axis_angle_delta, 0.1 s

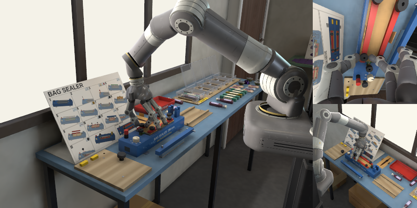R 591 -93 77, -15 2 -99, -98 15 15, 25, tips 0 -26 175, 30 99 175, 0 22 178, -30 96 176. Base. Camera 196 1032 595, 27 -90 -34, -96 -29 3

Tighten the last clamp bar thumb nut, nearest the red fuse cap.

position: 0.0 0.0 0.0; rotation: 0.00 0.00 1.00 14.5; gripper: 1.7; thumb: 0.0 0.6 0.1; index: 0.0 2.6 -1.8; middle: 0.0 -0.6 0.0; ring: 0.0 2.8 -1.9
base: 0.0 0.0 0.0
